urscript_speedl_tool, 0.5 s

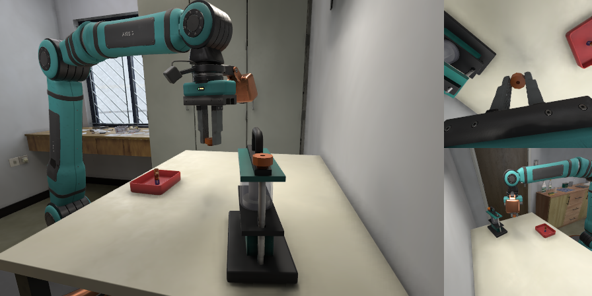R -27 88 499, 0 100 0, -80 0 61, 25. Camera 1090, 0 22 98, 100 2 0

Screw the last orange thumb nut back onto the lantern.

speedl(in_tool([0.043, -0.153, -0.067, 0.00, 0.00, -1.23]), a=5)
rq_move(221)
